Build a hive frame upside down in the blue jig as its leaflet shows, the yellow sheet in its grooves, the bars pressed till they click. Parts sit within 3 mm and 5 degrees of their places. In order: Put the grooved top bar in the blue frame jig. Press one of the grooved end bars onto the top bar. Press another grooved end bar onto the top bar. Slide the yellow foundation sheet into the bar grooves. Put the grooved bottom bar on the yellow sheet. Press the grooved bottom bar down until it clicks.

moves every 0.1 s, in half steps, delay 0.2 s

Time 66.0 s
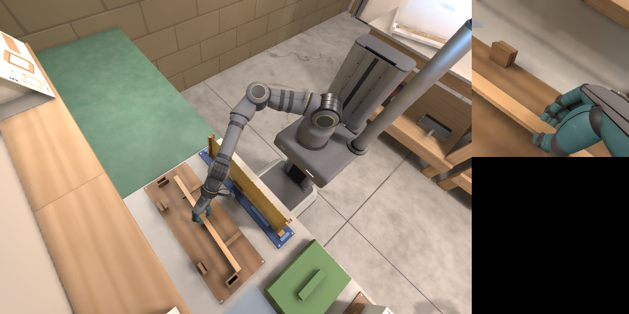C560 R481717303512595473421493439014t513527604i520553605m505553605e528649400

hold
hold
R499492502
R499482502
R500464500
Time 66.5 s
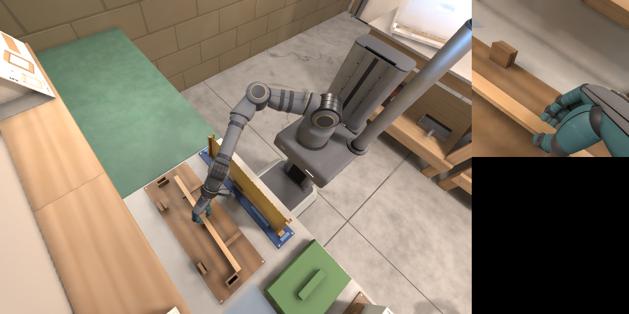C560 R481717303512595473421493439014t513526605i520553605m505553605e528649400

R502448501
R505426503
R511412509e511456524
R521402518e516452534
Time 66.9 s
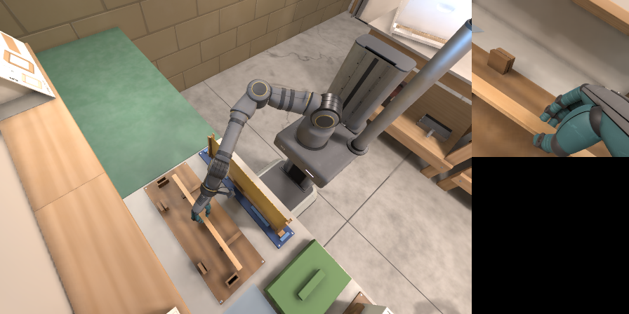C560 R481709304512595473421492439014t513526605i520553605m505553605e529643402

R530400527e523450543
R541402536e530446550
R550408541e535448553
R557418548e542452560
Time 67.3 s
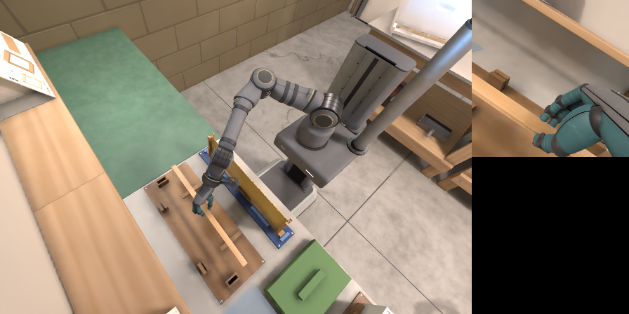C560 R486692307512595473421492439014t512526605i520553605m505553605e533634409

R565428554e549460564
R573446561e556468569
R578462567e564476571
R578480567e566486571
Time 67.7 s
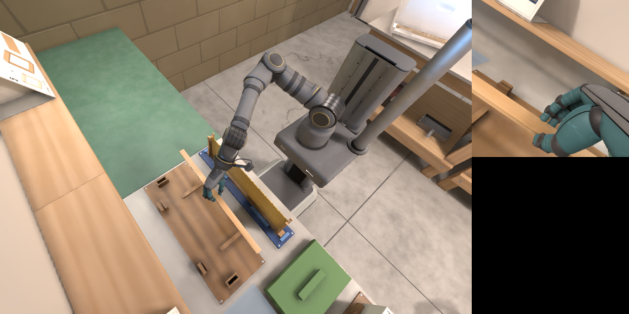C560 R497677316511595473421492439014t512526605i520553605m505553605e542626421

R575492565e567496566
R566498556e561502558
R555502544e552506545
R537502531e537506531
